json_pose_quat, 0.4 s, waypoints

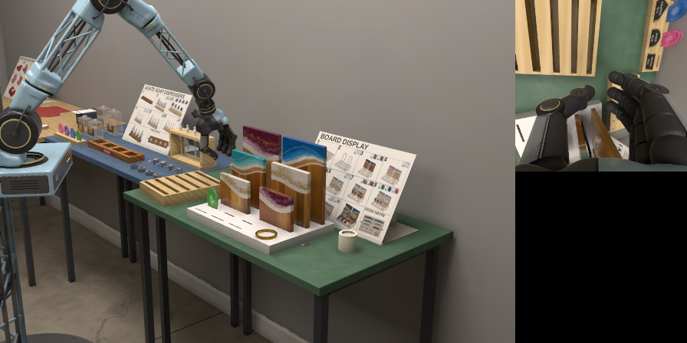R 694 303 174, 22 31 -93, 80 49 35, 21, tips 0 -23 176, 30 21 178, 0 21 178, -30 21 178. Base. Camera 596 -2060 812, 10 95 -29, 99 -10 0
{"arm": {"position": [0.694, 0.303, 0.174], "rotation": [0.023, 0.466, 0.863, 0.191], "gripper": 0.021, "thumb": [0.000, -0.023, 0.176], "index": [0.030, 0.021, 0.178], "middle": [0.000, 0.021, 0.178], "ring": [-0.030, 0.021, 0.178]}, "base": [0.000, 0.000, 0.000]}

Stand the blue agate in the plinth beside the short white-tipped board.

{"arm": {"position": [0.749, 0.441, 0.157], "rotation": [0.064, 0.461, 0.864, 0.193]}}
